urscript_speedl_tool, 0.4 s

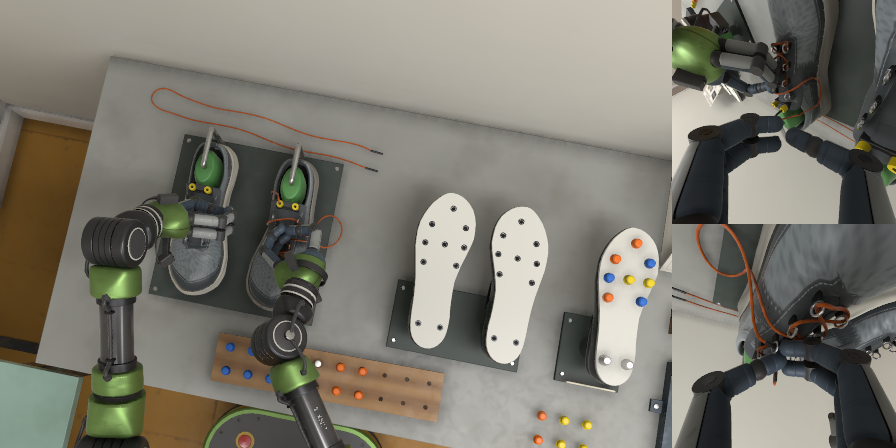R -111 1344 172, -28 62 73, -88 14 -46, 0, tips 0 -6 130, 12 5 131, -12 4 131. L -201 1283 189, 82 56 14, -55 67 50, 2, tips 0 10 129, 12 -9 131, -12 -9 131. Base. Camera 1452, -1 99 13, 100 1 0

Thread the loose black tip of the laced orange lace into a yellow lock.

speedl(in_tool([0.000, 0.000, 0.000, 0.00, 0.00, 0.00]), a=5) # right
rq_move(255) # right
set_thumb([0.000, 0.007, -0.007]) # right
set_index([0.000, -0.005, -0.004]) # right
set_middle([0.000, -0.007, -0.005]) # right
speedl(in_tool([0.000, 0.000, 0.000, 0.00, 0.00, 0.00]), a=5) # left
rq_move(250) # left
set_thumb([0.000, 0.000, 0.000]) # left
set_index([0.000, 0.000, 0.000]) # left
set_middle([0.000, 0.000, 0.000]) # left
set_base([0.000, 0.000, 0.000])
